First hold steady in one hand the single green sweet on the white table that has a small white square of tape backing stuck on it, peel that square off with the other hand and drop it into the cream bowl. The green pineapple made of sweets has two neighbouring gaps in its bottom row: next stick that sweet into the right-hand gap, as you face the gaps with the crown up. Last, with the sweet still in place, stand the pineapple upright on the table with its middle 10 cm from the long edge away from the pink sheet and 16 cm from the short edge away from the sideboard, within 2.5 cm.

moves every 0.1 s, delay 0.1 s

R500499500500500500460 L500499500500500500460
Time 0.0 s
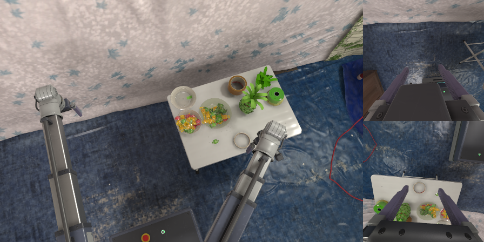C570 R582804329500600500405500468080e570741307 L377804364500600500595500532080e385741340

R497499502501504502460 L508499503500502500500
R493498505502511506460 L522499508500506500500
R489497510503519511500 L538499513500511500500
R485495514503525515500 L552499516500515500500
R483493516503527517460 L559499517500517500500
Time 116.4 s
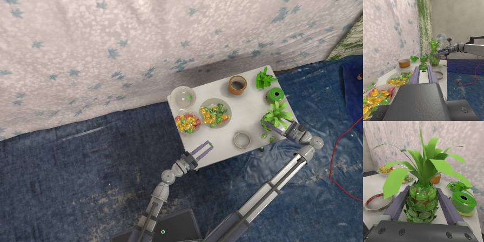C570 R610839379425517564565500576069e638827323 L535828340579500562562499421020e476827279

hold
hold
hold
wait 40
R500495500 L500496500
R500490500e501492500 L500490500e501492500
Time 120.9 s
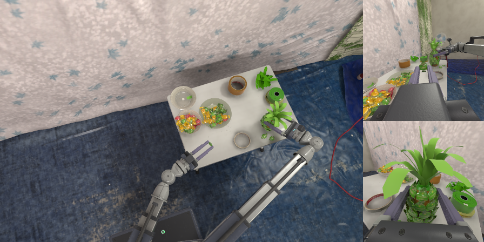C570 R610839379425517564565500576069e638827323 L535828340579500562562499421020e476827279

R499482499e501485500 L499483500e500485500
R499476499e500480500 L499477499e500480499
R499471500e501478500 L499472499e500478499
R500469500e501478500 L499470500e501478500
R500472500e501478500 L499472500e501478500
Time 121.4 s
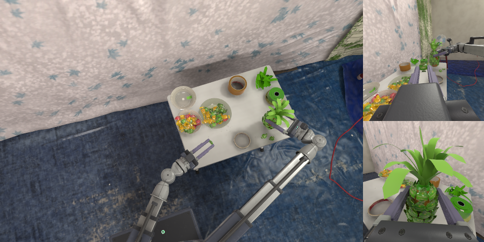C570 R610830379425517564565500576069e638819323 L535819340579499562562499421020e476819279

R500473500e501478500 L500474500e501478500
R499473500e500478500 L500474500e501478500
R499473499e500478500 L499474500e501478500
R499474499e500478500 L499474500e500478500
R499474500e501478500 L499475500e500478500
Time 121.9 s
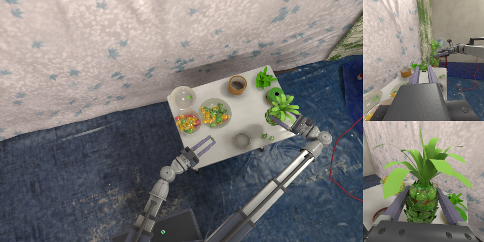C570 R610817379425516564565500576069e638806323 L535806340579498562562499421020e476806279

R499474500e501478501 L499475500e501478500
R499476500e501478501 L499476499e501478499
R500481500e500479501 L499481499e501479499
R500488500e501488501 L500489500e501488500
hold
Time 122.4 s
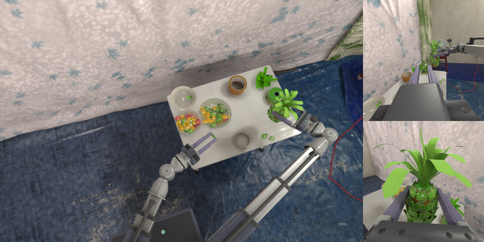C570 R610805379425517564565500576069e638794323 L535794340579500562562499421020e476794279

hold
hold
hold
hold
hold
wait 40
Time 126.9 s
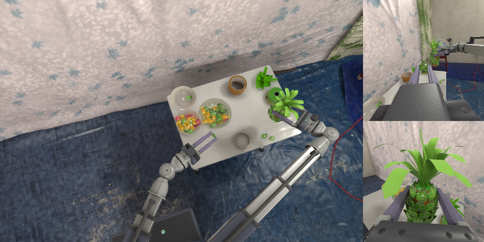C570 R610804379425517564565500576069e638793323 L535793340579500562562499421020e476793279

hold
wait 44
L511506499499504503500
L525515498497510507500
L538528498493515511500
L543540496489518515500
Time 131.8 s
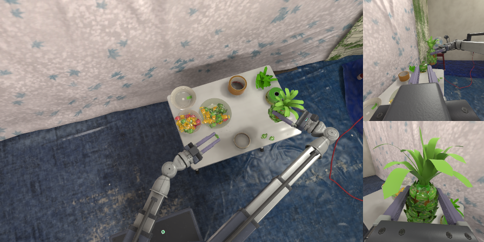C570 R610804379425517564565500576069e638793323 L541796340582505556556501417020e478793282

L539550496486518519500
L530554497484515522500
L521555499484511524500
L512553501484508525500
L502551504484505526500
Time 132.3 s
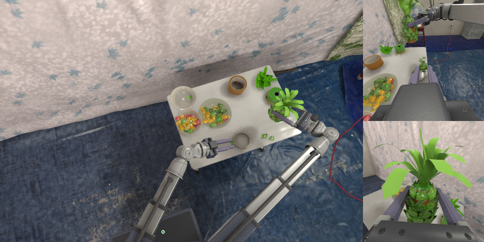C570 R610805379425517564565500576069e638793323 L559822339585546525532493406020e494793301

L495547506485501527500
L489542509487498527500
L485536511488496527500
L481531513489493528500
L478525514491491528500
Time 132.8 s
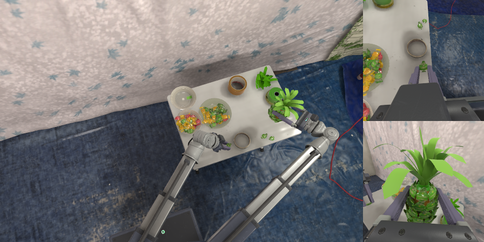C570 R610805379425517564565500576069e638793323 L557846343553585506537483409020e511793317

L475518516493490527500
L475512516495489526500
L479506514497490521500
L486501510499492515500
L492499505500496508500
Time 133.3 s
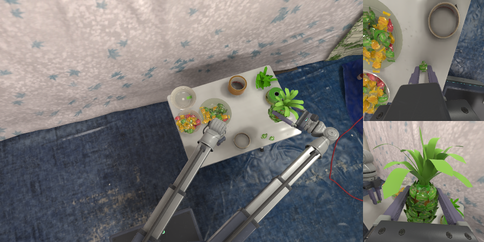C570 R610805379425517564565500576069e638793323 L545856351507600500559496420020e526793330

hold
hold
hold
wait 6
R499498499 L500499500
R499502499e501505500 L500503500e501505500
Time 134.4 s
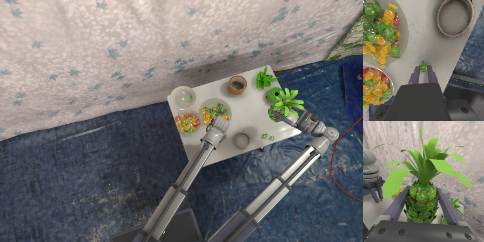C570 R610805379425517564565500576069e638793323 L543856352500600500562500422020e529793331

R499509500e501511501 L500509499e501511500
R499513500e501516501 L500514499e501516500
R499512500e501515501 L500513500e501515500
Re501508500 L499506500e501508501
L499500500e501502500
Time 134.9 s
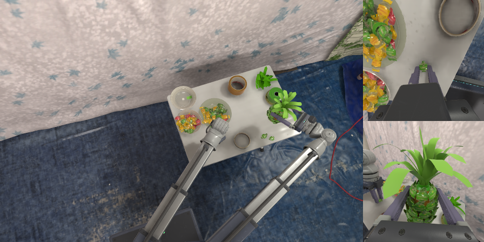C570 R610810379425517564565500576069e638799323 L543862352500600500562500422020e529799331

Le501500500
R500498500
hold
hold
R499498499
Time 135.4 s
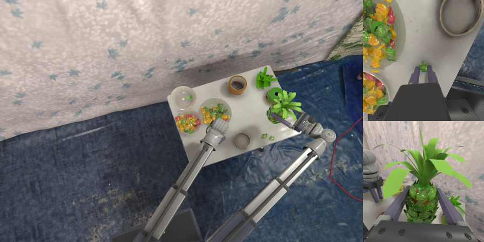C570 R610811379425517564565500576069e638799323 L543862352500600500562500422020e529799331

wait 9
L500498500500500500510
L500498500500500500507
hold
hold
hold
hold
hold
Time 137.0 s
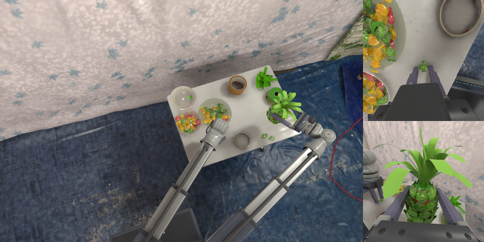C570 R610811379425518564565500576069e638799323 L543862352500600500562500422027e529799331

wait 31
L499498499500500500493
hold
hold
hold
L500498500500500500493
hold
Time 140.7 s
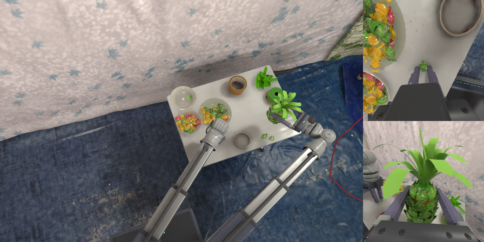C570 R610811379425518564565500576069e638799323 L543862352500600500562500422021e529799331

L500499500500500500493
L500499500500500500504
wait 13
R499496500 L500496500
R500490500e501491500 L500490500e500491500
R499482500e501485501 L499483500e500485500
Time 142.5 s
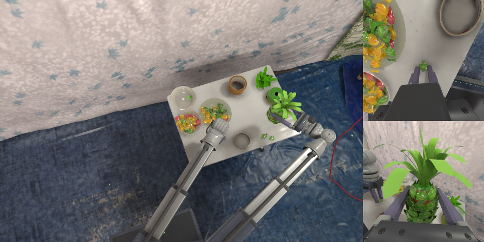C570 R610810379425517564565500576069e638799323 L543861352500600500562500422020e529799331

R499481499e501484500 L499482500e500484499
R499487499e501489500 L499487500e500489499
hold
hold
hold
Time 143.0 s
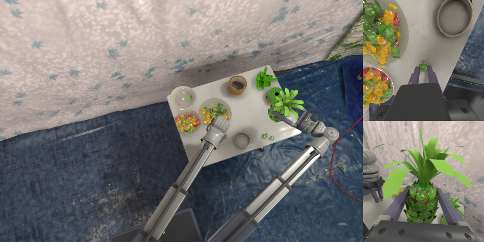C570 R610805379425518564565500576069e638793323 L543856352500600500562500422020e529793331

hold
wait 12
R496497501499500501500 L506498499503501494500
R491498501498500502500 L512497498506502488500
R486498501497500503500 L517493498508504482500
R484498501496500504500 L522488498511504478500
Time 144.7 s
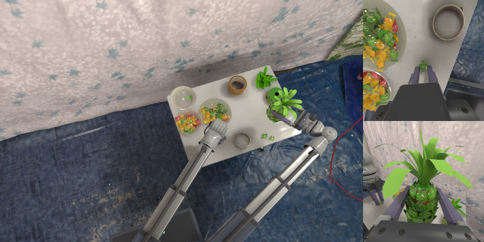C570 R608805380425518563565503576069e636793323 L546855352511599505560497420020e527793328

R482498502495500504500 L523482498513503476500
R482498501495500504500 L520475499514501475500
R481499501494500504500 L516469500515499475500
R481499501494500504500 L512464501515498476500
R481498501494500504500 L507460502515496477500
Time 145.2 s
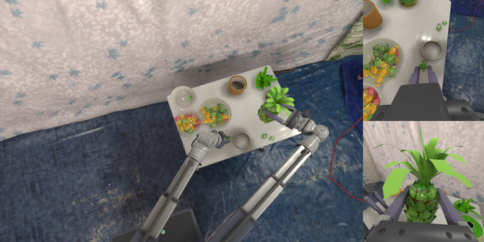C570 R598805381423518562564516575069e629793324 L557844351552581527556492417020e513793314

R482498501494500505500 L501457502515494477500
R481498500494500504500 L493454502516492478500
R480498500494500504500 L486451503516490479500
R476498500493500505500 L479451504515487480500
R470499500491500507500 L476456505513487483500
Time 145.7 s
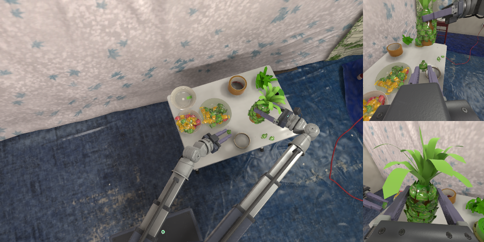C570 R588805381422518560562530572069e620793325 L554821353571544555564491424020e499793298

R458499499486501509500 L487475508507491491500
R450500497483501511500 L501496510500496498500
R456499496485500510500 L508505510497499502500
R468499496490500507500 L507506507498500503500
R483499498495500503500 L504503503
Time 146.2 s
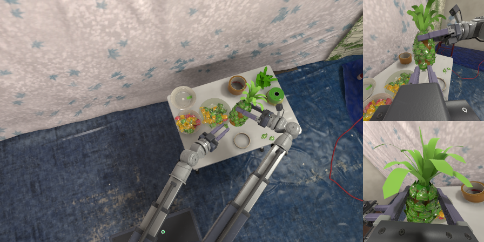C570 R566805380419519556555557561069e602793326 L552814357568533565571490431020e496793294

R494498499498500501500
L499500499499500500500
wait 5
L500498500
hold
hold
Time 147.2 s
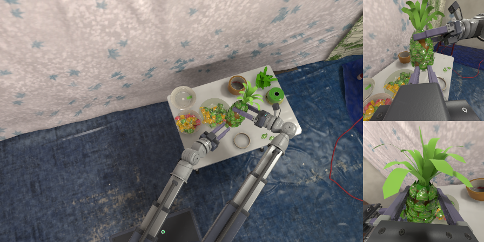C570 R563805380419519555554560559069e599793325 L553815358568535565571490431020e497793295

hold
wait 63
L499499500
L502501502499500501500
L504503504499499502500
L505504505499499502500
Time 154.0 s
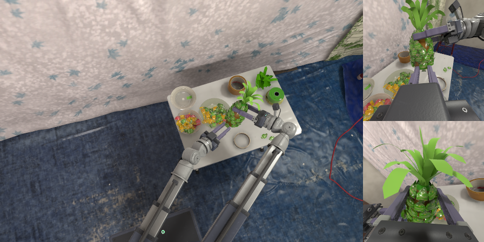C570 R563805380419519555554560559069e599793325 L553816359567536565572490431020e498793296

L504503504499500502500
L502502503499500501500
L501501501
L501500501499500500500
hold
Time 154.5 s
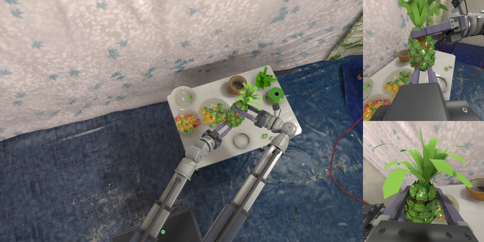C570 R563805380419519555554560559069e599793325 L555818360566539564572490432020e501793298

L499499500500500500500
hold
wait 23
L500499500
L500499501
L500499501
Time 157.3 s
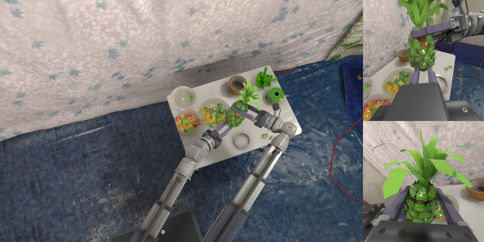C570 R563805380419519555554560559069e599793325 L555818360566539564572490432020e501793299

R499498499 L500499501500500500500
R498498499499500501500
hold
R498497498 L501499501
hold
hold
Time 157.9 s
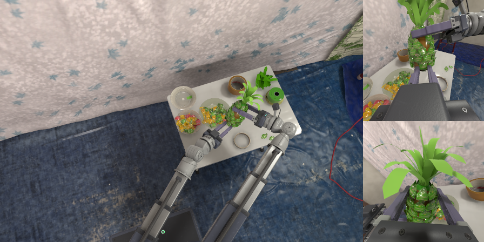C570 R563805380419519555554560559069e599793325 L555818361566539564572490432020e501793299

R497497498498500502500 L501499501500500500500
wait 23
L502499502
R497497498
hold
hold
hold
hold
hold
hold
hold
hold
hold
hold
hold
hold
hold
hold
hold
hold
hold
hold
hold
hold
hold
hold
R497497498 L501499501
hold
R498498499499499501500 L501499501
L501498501
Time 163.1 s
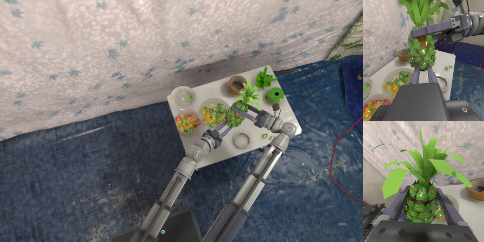C570 R563805380419519556554560559069e599793325 L555818361566539564572490432020e501793299

R499498499 L500498500
R499498499500500500500
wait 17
R499498500
hold
hold
L499498499
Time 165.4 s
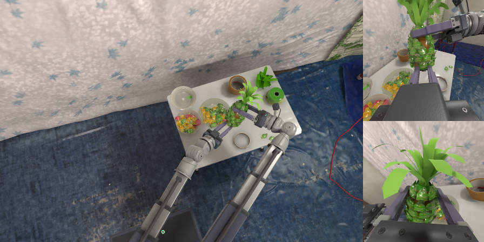C570 R563805380419519555554560559069e599793325 L556818361566539564572490432020e501793299

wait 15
L500498500
hold
hold
hold
hold
hold
L499498500500500500510
L499498500500500500503
hold
hold
hold
hold
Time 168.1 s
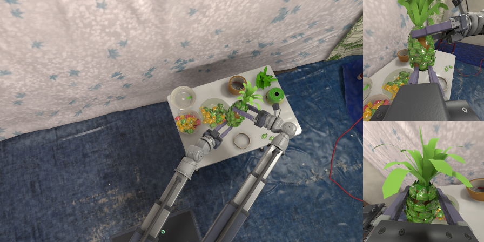C570 R563805380419519555554560559069e599793325 L555818361566539564572490432023e501793299

hold
hold
hold
hold
L499499500
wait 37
L499498499
L498498498
L497497497501500499500
L495496496
L491494492502500498500
